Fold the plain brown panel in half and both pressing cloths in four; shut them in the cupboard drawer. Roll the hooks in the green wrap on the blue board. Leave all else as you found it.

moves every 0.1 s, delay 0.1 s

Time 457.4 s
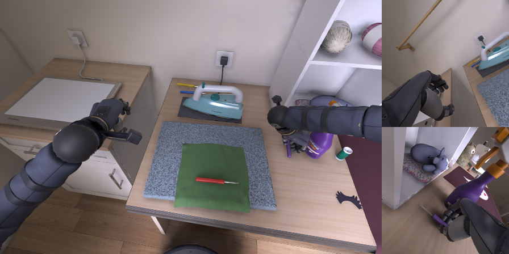C550 R599649353506599510600495492007t516536624i520560625m503558625r488555621l473557609e607558295 L447600341499590543500543410039t515480624i521426625m504426625r487425622l472423610e387604258 E500550

Re508521488
Re506523489
Re505523488
Re503523489
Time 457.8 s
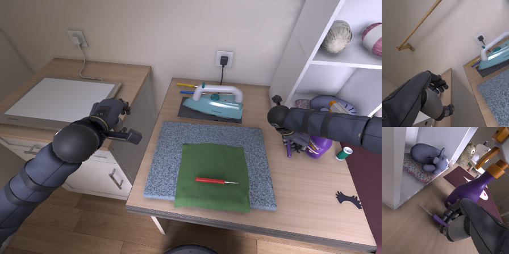C550 R599649353506599510600495492007t516536624i520560625m503558625r488555621l473557609e610568290 L447600341499590543500543410039t515480624i521426625m504426625r487425622l472423610e387604258 E500550

Re502523489
Re501524488
Re499524488
Rt499517494m501495498e497523490
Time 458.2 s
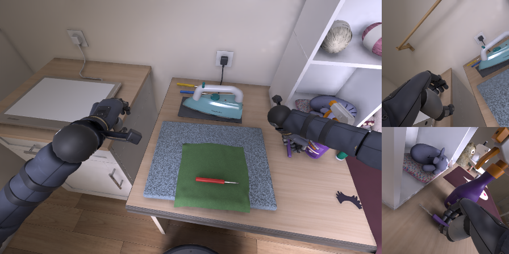C550 R599649353506599510600495492007t516536624i520560625m503558625r488555621l473557609e611575286 L447600341499590543500543410039t515480624i521426625m504426625r487425622l472423610e387604258 E500550

Re496523490
Re495524489
Re493524489
Re491523490
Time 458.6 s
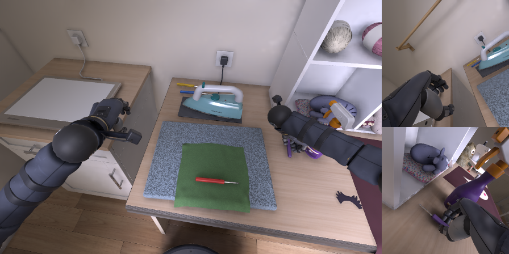C550 R599649353506599510600495492007t516536624i520560625m504558625r488555621l473557609e609585282 L447600341499590543500543410039t515480624i521426625m504426625r487425622l472423610e387604258 E500550

Re490523490
Re488523490
Re486523491
Re484523491
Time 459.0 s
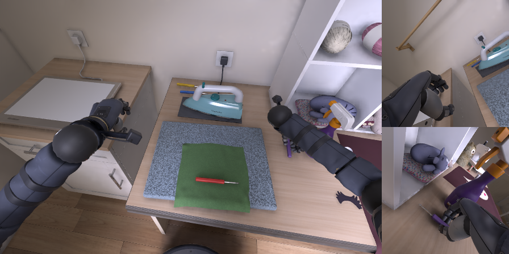C550 R599649353506599510600495492007t516536624i520560625m504558625r488555621l473557609e605595278 L447600341499590543500543410039t515480624i521426625m504426625r487425622l472423610e387604258 E500550

Re483523492
Re481522492
Rt498517494e479521493
Re477519493
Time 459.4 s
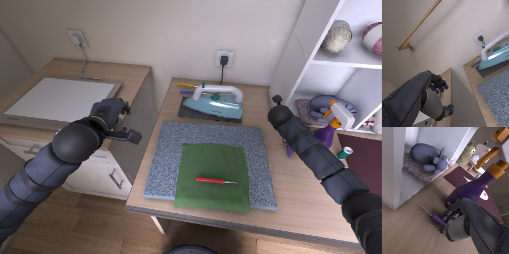C550 R599649353506599510600495492007t516536624i520560625m504558625r488555621l473557609e597604274 L447600341499591543500543409039t515480624i521426625m504426625r487425622l472423610e387604258 E500550

Re475519494
Re474518495
Re472516496
Re470514497
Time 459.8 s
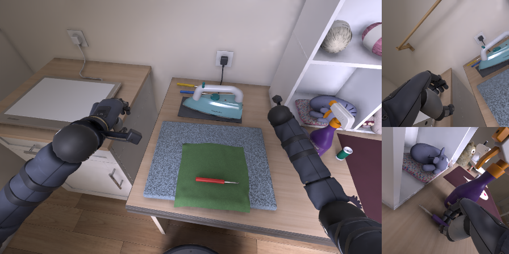C550 R599649353506599510600495492007t516536624i520559625m504558625r488555621l473557609e584614271 L447600341499590543500543410039t515480624i521426625m504426625r487425622l472423610e387604258 E500550

Re469513498
R499499500e475509499
R499497500e487504500
R500495500
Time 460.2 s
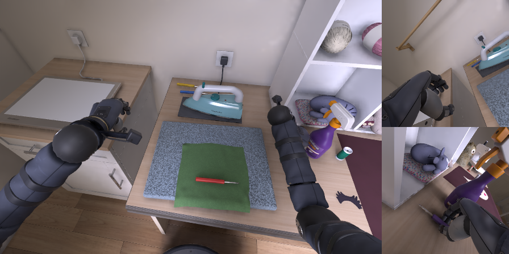C550 R599648353506599510600495492007t516536624i520559625m504558625r488555621l473557609e575618271 L447600341499590543500543410039t515480624i521426625m504426625r487425622l472423610e387604258 E500550

R500494500
R497489500
R491480499
R486473499
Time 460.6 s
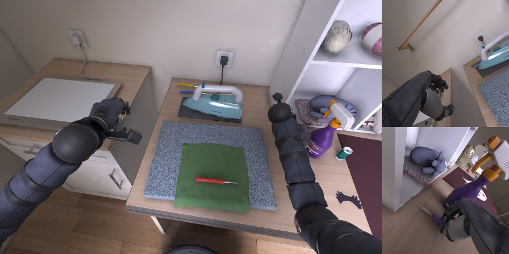C550 R598645353506599510600495492007t516536624i520559625m504558625r488555621l473557609e574618271 L447600341499590543500543410039t515480624i521426625m504426625r487425622l472423610e387604258 E500550

R485471499
R484475496500497499500
R479484491501491498500
R476492486501486497500e496511482
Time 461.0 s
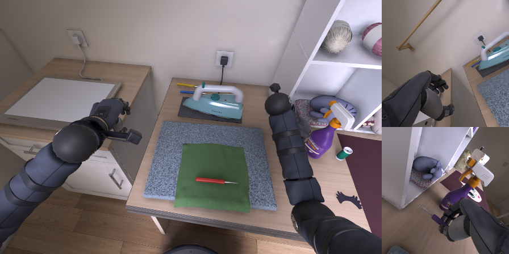C550 R591633351507599511600494495007t516536624i520559625m504558625r488555621l473557609e573617273 L447600340499591543500543409039t515480624i521426625m504426625r487425622l472423610e387604258 E500550

R475494485501485496500e492513479
R475494485501485496500e494511479
R474494486501484496500e500508480
R475494485501484496500e504507481
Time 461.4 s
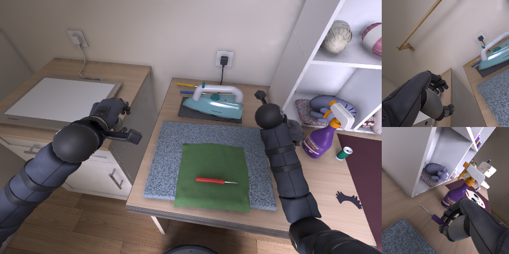C550 R580631345510599514598488517007t516536624i520559625m504558625r488555621l473557609e570622265 L447600341499590543500543410039t515480624i521426625m504426625r487425622l472423610e387604258 E500550

R475495485501485497500e505506482
R475495485501485497500e500506482
R474494485501484496500e496507481
R474494485501484496500e494507481
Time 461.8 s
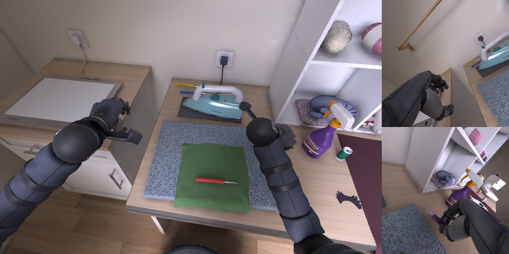C550 R569628339511598518590482539007t516536624i520559625m504558625r488555621l473557609e571624257 L447600341499590543500543410039t515480624i521426625m504426625r487425622l472423610e387604258 E500550

R475494485501485496500
R475494486502485497500
R475494486502485497500
R476497485502485497500e497504480
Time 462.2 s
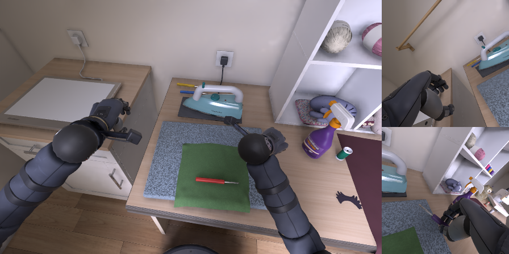C550 R558626333512596523578476558007t516536624i520559625m504558625r488555621l473557609e571627250 L447600341499590543500543410039t515480624i521426625m504426625r487425622l472423610e387604258 E500550

R476501484503485497500e496505473
R476504484505485497500e503503471
R477505484506486497500e511500474
R477506484506486497500
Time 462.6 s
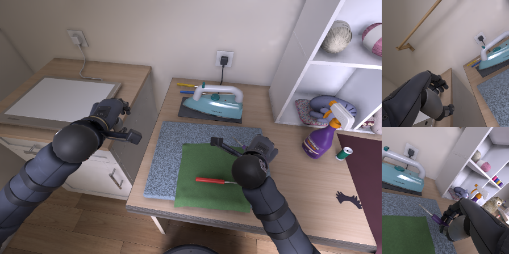C550 R548626327511594531562469572007t516536624i520559625m504558625r488555621l473557609e571628240 L447600341499590543500543410039t515480624i521426625m504426625r487425622l472423610e388604258 E500550

R477506484505486498500t497517494i501490497
R477506484505486498500
R477505484506486498500
R477506483506486497500
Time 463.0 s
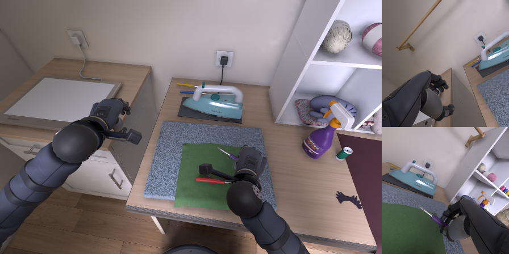C550 R538628320507591541545460580008t515535624i522559625m504558625r488556622l473557609e576627230 L447600341499590543500543410039t515480624i521426625m504426625r487425622l472423610e387604258 E500550

R476506484505486497500
R476506484505486498500e516493490
R477506484505486498500e517493492
R478506484505486497500
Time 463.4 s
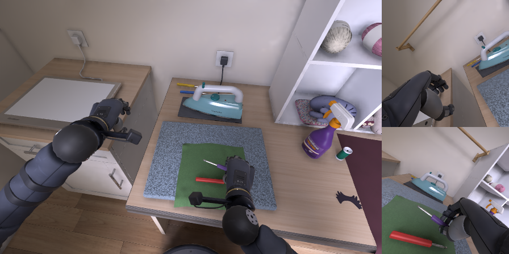C550 R527631314502587549526452584008t515535624i522559625m504558625r488556622l473557609e583625224 L447600341499590543500543410039t515480624i521426625m504426625r487425622l472423610e387604258 E500550

R477505484506486497500
R481507487505488498500t499517494
R488511492
R495514497
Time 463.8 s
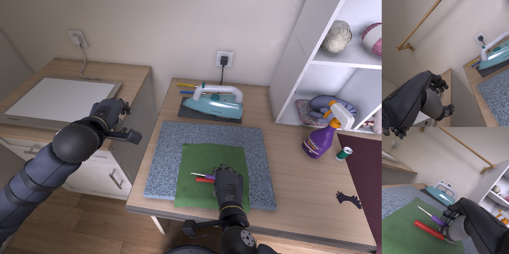C550 R519633308496583555508445583008t515535624i522559625m504558625r488556622l473557609e588622221 L447600341499590543500543410039t515480624i521426625m504426625r487425622l472423610e387604258 E500550

R497515498
R498512499
R499506499
hold
